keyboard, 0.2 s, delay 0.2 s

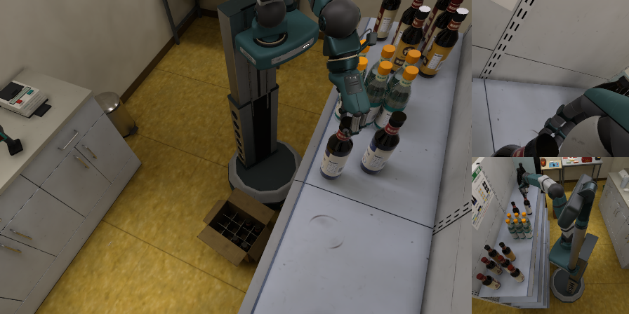R 211 587 444, 0 100 0, 22 0 -97, 25, tips 15 26 124, 23 66 126, 4 64 125. Base. Camera 2104, -8 85 53, 100 10 0

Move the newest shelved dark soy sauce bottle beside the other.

> r1 w2 x15
